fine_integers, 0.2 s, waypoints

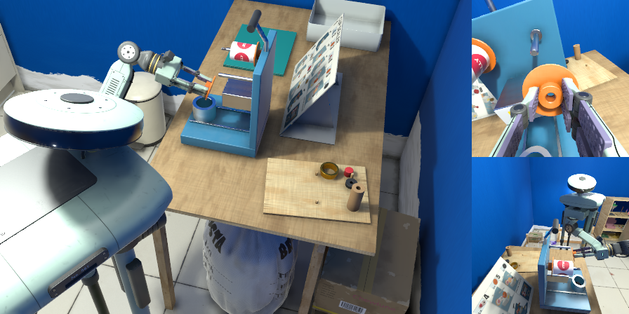R 661 212 239, 47 -83 -29, -88 -40 -27, 30. Base. Camera -166 -694 1196, 51 47 -72, 69 -72 2
66124,21243,23924,17362,-13857,15232,3007,0,0,0

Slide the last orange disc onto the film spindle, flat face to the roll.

69838,26060,25624,16687,-11070,15692,2581,40,-38,1
